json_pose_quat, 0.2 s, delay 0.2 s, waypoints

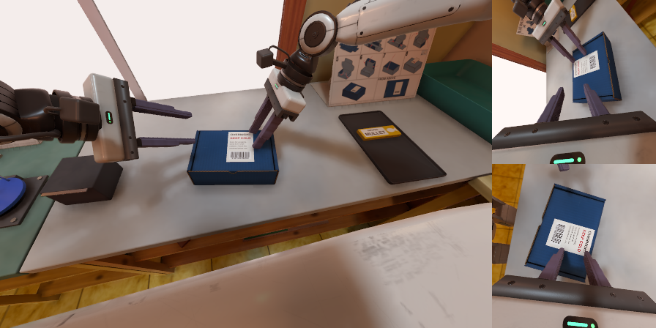R 469 -126 91, 4 40 -91, 100 -9 1, 50. L 458 49 168, 42 -68 -60, -78 7 -62, 50. Base. Head -14 54. Camera 140 -17 429, 57 -14 -81, -23 -97 0
{"right": {"position": [0.469, -0.126, 0.091], "rotation": [0.137, -0.720, -0.662, -0.156], "gripper": 0.050}, "left": {"position": [0.458, 0.049, 0.168], "rotation": [0.030, 0.517, -0.731, 0.445], "gripper": 0.050}, "base": [0.000, 0.000, 0.000], "head": [-0.237, 0.942]}

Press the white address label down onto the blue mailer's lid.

{"right": {"position": [0.467, -0.135, 0.111], "rotation": [0.140, -0.721, -0.662, -0.151], "gripper": 0.051}, "left": {"position": [0.459, 0.051, 0.168], "rotation": [0.032, 0.518, -0.730, 0.444]}, "base": [0.000, 0.000, 0.001], "head": [-0.239, 0.941]}
